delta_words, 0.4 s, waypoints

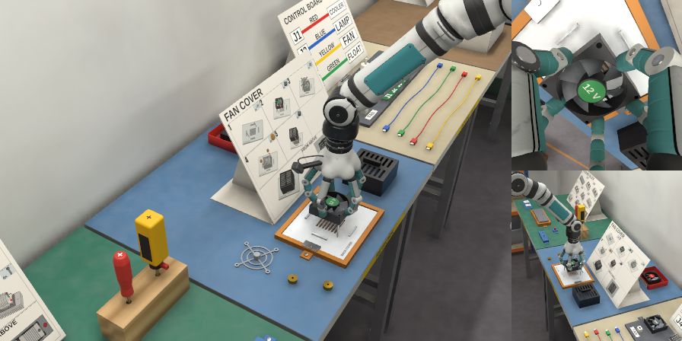R 177 844 1026, 0 100 -1, 55 1 83, 79, tips 0 -52 146, 43 -15 146, 25 37 146, -25 37 146, -44 -16 146. Base. Camera 922, 0 59 80, 100 1 0

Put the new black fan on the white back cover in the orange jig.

R down 4 tipaway 0 close 15t500524494i472509490m501473492r499472492l529510490 B500500500
